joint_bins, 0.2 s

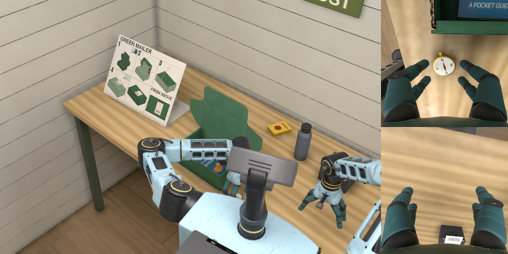R joints 142 14 -142 109 -42 53 144, 425 -91 141, 0 0 -100, 0 100 0, 112, tips 19 -66 131, 19 66 131, -19 66 131, -19 -66 131. L joints 67 58 -77 114 -103 90 46, 427 223 40, 0 1 -100, 99 -16 -1, 56, tips 19 36 131, 19 -36 131, -19 -36 131, -19 36 131. Torso joints 642. Base. Camera -578 -244 1290, 63 42 -65, 55 -83 0

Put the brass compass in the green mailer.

128 128 128 128 128 128 128 255 128 128 128 128 128 128 128 128 128 128 128 128 128 127 122 126 125 122 128 127 128 128 128 128 128 128 128 128 128 128 128 128 128 128 128 128
